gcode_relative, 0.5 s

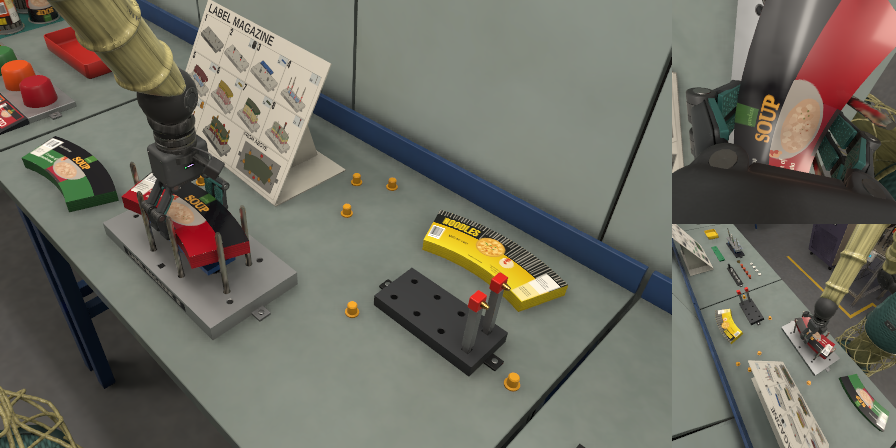R 580 -120 106, -1 0 -100, -99 -17 1, 98. Base. Camera 341 -927 784, 42 63 -65, 83 -55 1

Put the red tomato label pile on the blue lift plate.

G91 G1 X0.0 Y0.2 Z-27.4 A0.0 B0.0 C0.0 S84.0
